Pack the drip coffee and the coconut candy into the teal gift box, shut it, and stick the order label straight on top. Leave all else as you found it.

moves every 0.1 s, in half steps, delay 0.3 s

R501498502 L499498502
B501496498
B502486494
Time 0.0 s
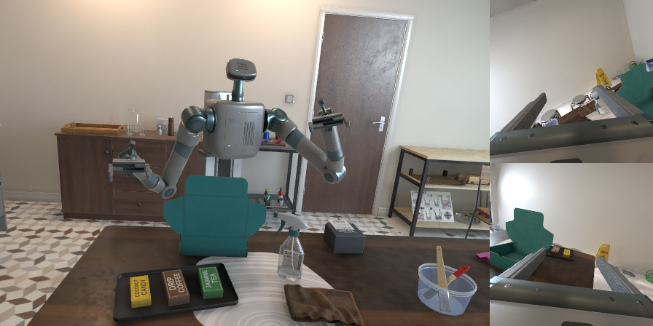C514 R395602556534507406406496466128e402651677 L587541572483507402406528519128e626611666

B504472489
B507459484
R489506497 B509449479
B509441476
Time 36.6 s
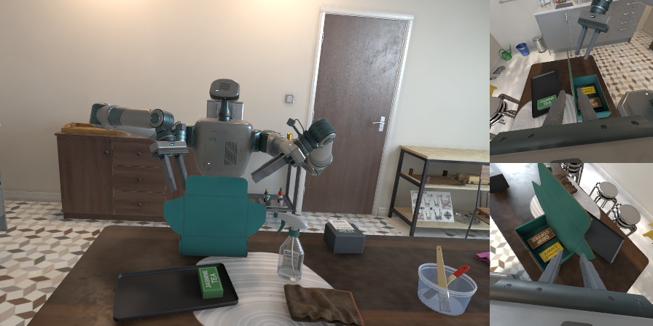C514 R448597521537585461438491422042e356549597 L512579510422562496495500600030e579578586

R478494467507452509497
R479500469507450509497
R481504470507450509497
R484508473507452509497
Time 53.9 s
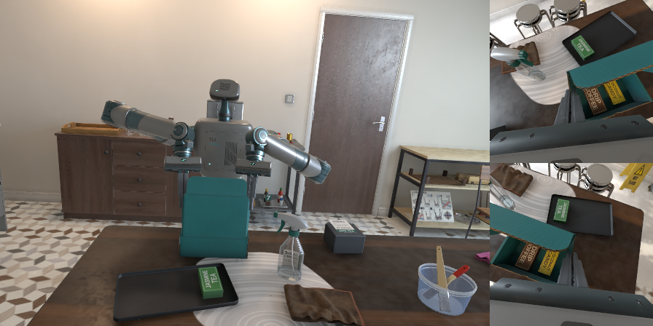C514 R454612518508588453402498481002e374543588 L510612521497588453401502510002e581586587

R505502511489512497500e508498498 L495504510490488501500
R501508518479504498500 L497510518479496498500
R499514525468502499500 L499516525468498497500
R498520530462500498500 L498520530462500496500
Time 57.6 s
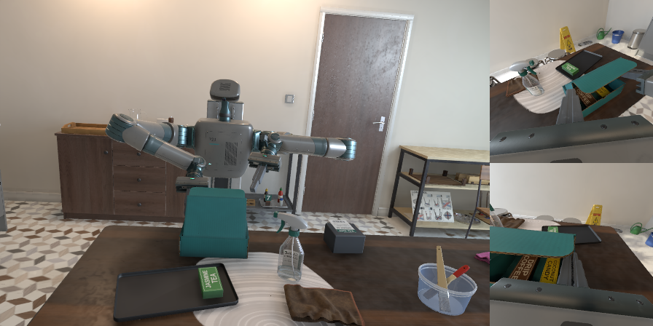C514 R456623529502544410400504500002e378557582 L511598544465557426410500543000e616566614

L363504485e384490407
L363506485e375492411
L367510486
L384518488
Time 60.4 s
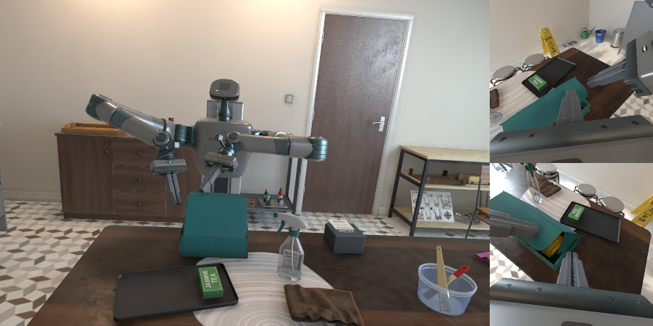C514 R444617534536575445418498443000e347541608 L466605541460559429413500549000e578566587

R509504429501452504500 L500514508497508497500
R510508426501450502500 L500514508495512497500
R514510427500450500500 L502514508494512495500
R521516429499450498500 L502514508494512495500
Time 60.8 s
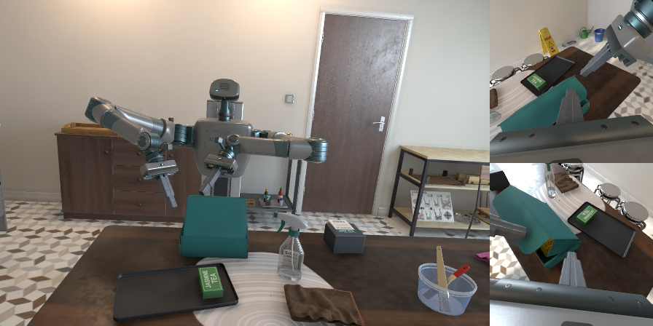C514 R444617523547579460437498423000e349546604 L466608542459558430414502552000e578568587

R535524432499452496500 L502514506494512495500
R555536438497454488500 L502512506495512497500
R576548445495456483500 L502514506495510497500
R595560454495458476500 L502512506494510495500
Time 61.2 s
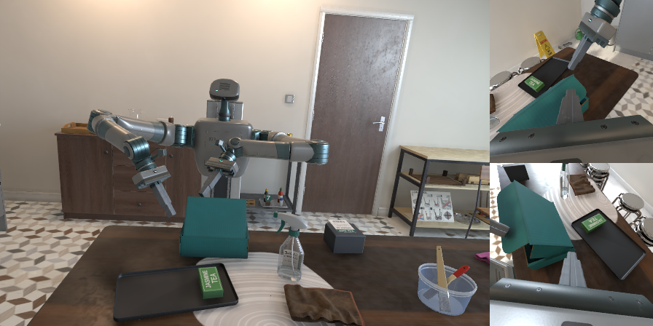C514 R446620511556579475461499408000e356558594 L466610543456557431418506557000e581569588

R604566462495462474500 L501512504494510495500
R599562476497466474500 L501512504494512495500
R583552491496472478500 L503514503495512497500
R553532512498482486500 L503512503495510497500
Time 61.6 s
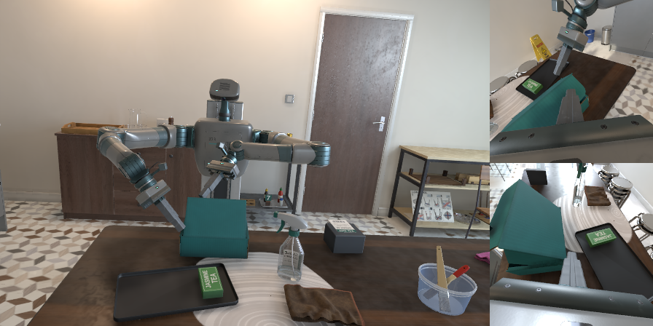C514 R460629502569572490485501401000e371575583 L466612544453556432422509562000e582571588

R526516526 L503514503493512496500
R507502525 L500516500488520493500e520508511
Re492498502 L501522498483528490500
L504522491480534489500
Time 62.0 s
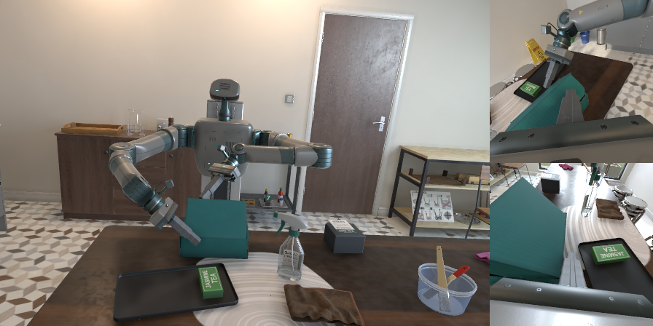C514 R471636501576564498497501400000e380585579 L466615544449554433426512566000e585573589

R502500506500500500500 L505522488478536490500
L506520486478536490500
L504520486479534492500
L505522490486524494500
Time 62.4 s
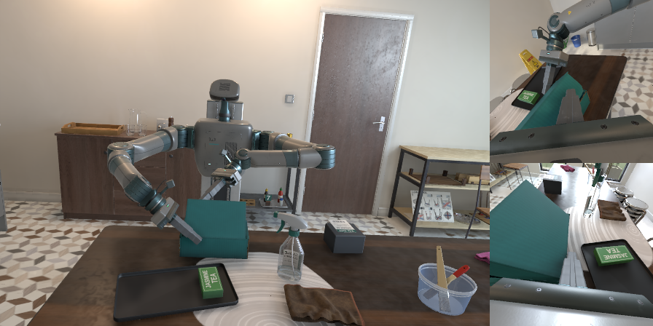C514 R471636503577564498497500400000e379585579 L466618544440550438440523576000e590575592

L503524497491512496500
L502526501e500520500
L501528504
L502532506
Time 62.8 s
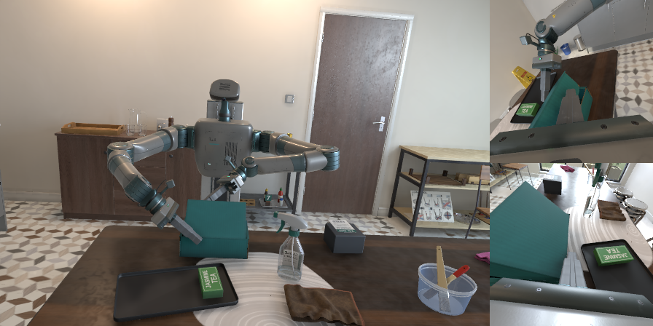C514 R471636503577564498497500400000e378585579 L466621542432547443453532582000e595577594

L502532508
L502532508
L502528508e501536502
Le501528502
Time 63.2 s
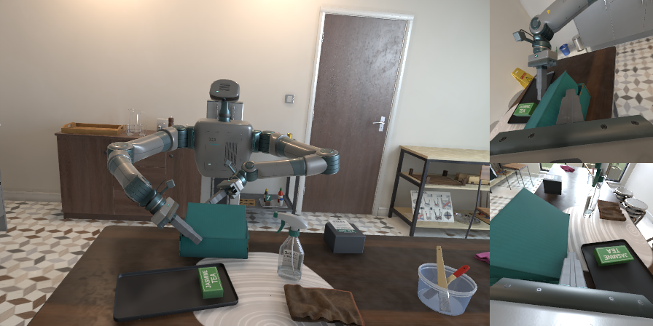C514 R471636503577564498497500400000e378585579 L466626544432547443454533582000e595581594

L502510501
hold
hold
hold
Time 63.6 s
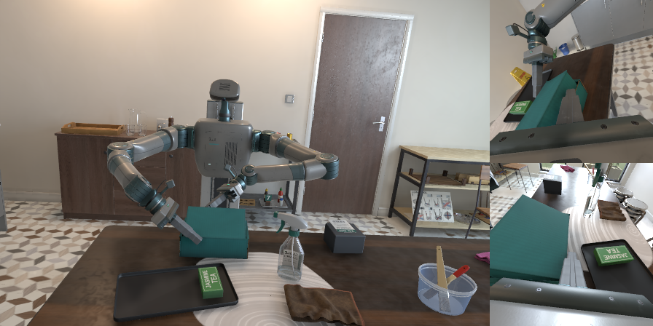C514 R471636503577564498497500400000e378585579 L466630545432547443454533582000e595586595

R501496504 L502496501
R502476499 L506488521502498499500
R502450499 L516480541504496501500
R501420510501510502500 L543476548514490506500
R500408529499520504500 L572480542525482514500e563490546
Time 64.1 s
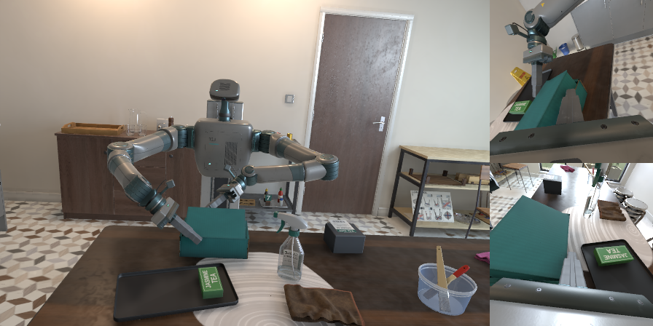C514 R471636503577564498497500400000e378584579 L466630545433547443454533582000e595586595

R497422555500532508500 L598488530532476518500e578486563
R497446576500538508500 L607492523537474519510e585480571
R495466591502544508500 L612496520537474519507e583480578
R497480597502544508500 L611496518538474518500e580476581
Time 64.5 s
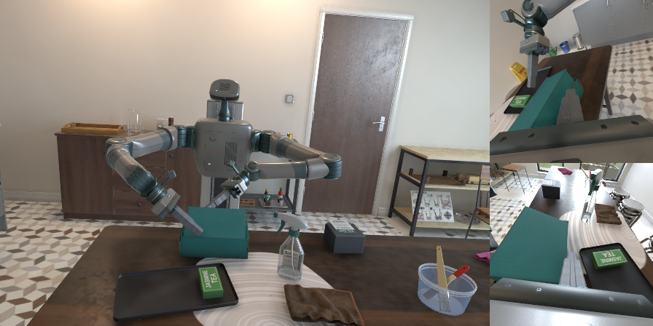C514 R471625505575565493491500400000e372574582 L474627551434549443447524581000e604585601

R495498593504538505500 L611496518537474519504e577476586
R498522586504530505500 L611496518537474519505e571476588
R498546567 L611496518537474521500e569474595
R502558549502510501500e511472503 L609496518537474521500
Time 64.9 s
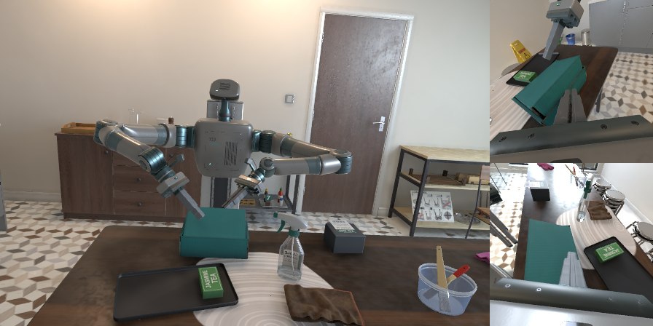C514 R470619519568569475467499406000e360556591 L492627554438555444434501575004e618581615

R502558535e513494494 L609498518537474521500
R503550526e514500492 L609496518536474523504
R504538522e510510491 L609496518534474525500
R505530517 L609498518532474526500
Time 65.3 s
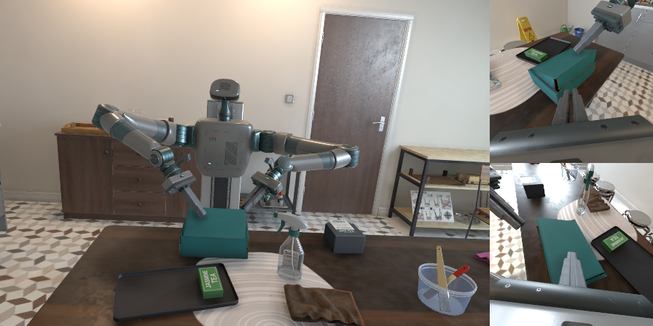C514 R471626529564570469457500410000e361548594 L511626557439559447425478562008e630577630

L609498518531474529500
R502506508 L607500519531474529503
R501480502 L607502517530476531500
R496454495502502501500 L605502518528476533500
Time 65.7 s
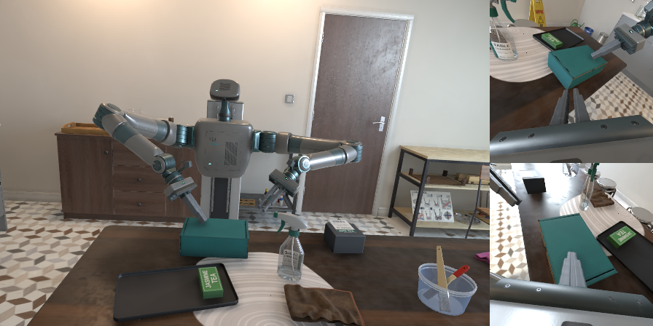C514 R471632532564570469456500410000e362549593 L529626559438561450421456544012e638577648

R483428470500508500500 L604502516526476534500
R469418449500516500500 L602500516525476535504
R464428442500518500500 L602502516523476535500
R469446449500518500500 L600502515521476538500
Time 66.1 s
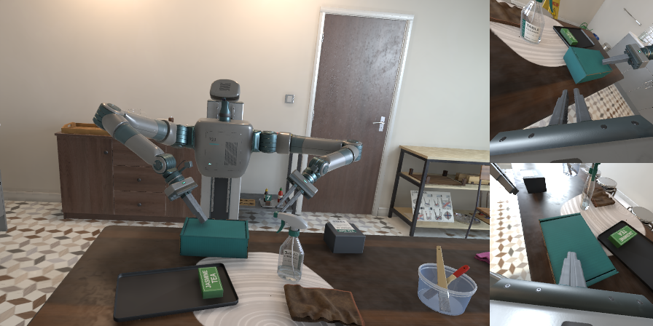C514 R471629532563571469456500410000e361547594 L547627561435558452426437523015e643580664

R480466468 L600504515519476538500
L599502513517476539504
L599502513517474539500
L597504512517474539500
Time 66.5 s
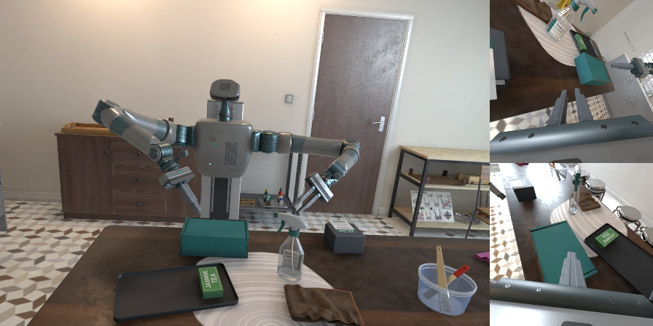C514 R466618523560571463447500415000e360544596 L565627564430551450439421504019e644582677

L597504512517474539500
L597504512515476539503
L599504513516476541500
L599504513516476541500
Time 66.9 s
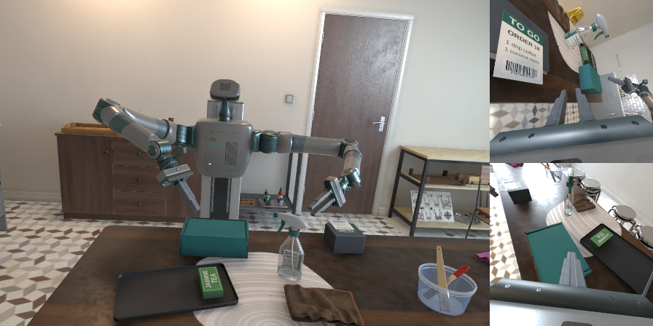C514 R465616522560571462446500416000e360544596 L581628565428541444459410488023e645582686

L597504512515476539500
L592504509514476535504
L575504508513482530500
L556502507510486522500
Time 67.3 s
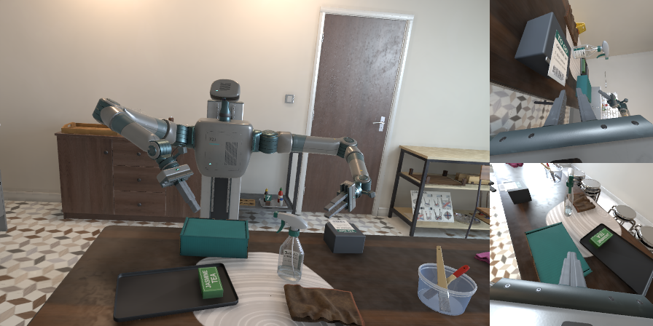C514 R465616522560571462446500416000e360544596 L598630567427529438483405474026e645582690

L533500505506492513500
hold
hold
hold
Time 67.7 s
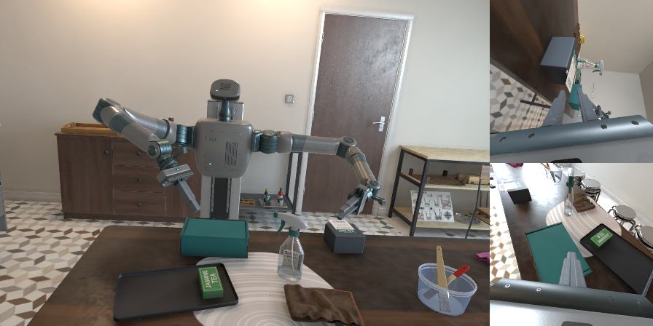C514 R465616522560571462446500416000e360544596 L611631568430523432502406467030e645582691

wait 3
R496500501 L496496501
hold
hold
R496498501 L498496501
hold
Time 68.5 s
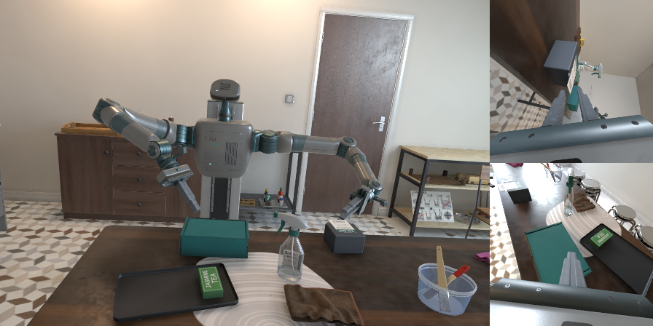C514 R465617521560571462446500416000e360544596 L612631568430522432504406466030e645582691

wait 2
L488500489500502500500
L479504479500504500497
L471508473
L471508473
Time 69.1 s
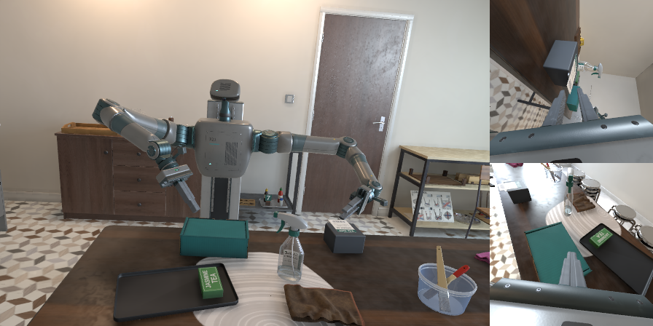C514 R465617521560571462446500416000e359544596 L611630567430522432504406466030e645582691

L472506477
L476502480
L484500488
hold
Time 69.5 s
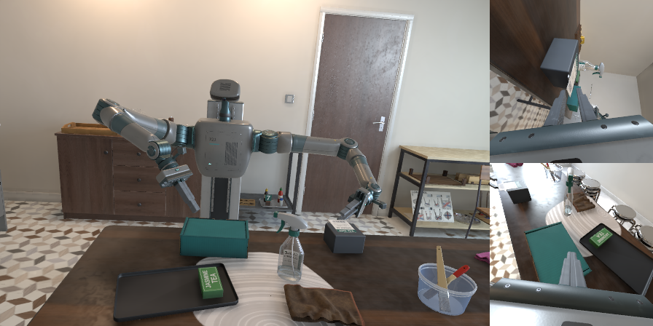C514 R465617521560571462446500416000e359544596 L607632563429522433503406466027e645583686

hold
hold
L496498501500500500473
hold
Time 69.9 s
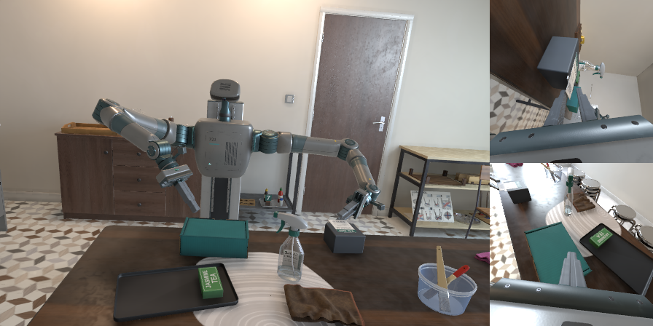C514 R465617521560571462446500416000e359544596 L605633561429522433503406466027e645583684

hold
hold
hold
hold
L499486504
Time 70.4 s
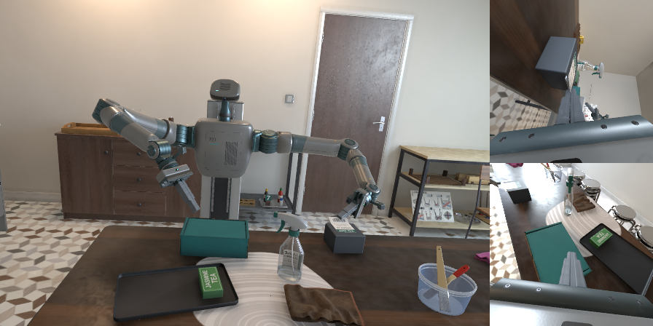C514 R465617521560571462446500416000e359544596 L605632561429521433503406467000e645583684

L499468504
L497450505
L497438505
L497430503
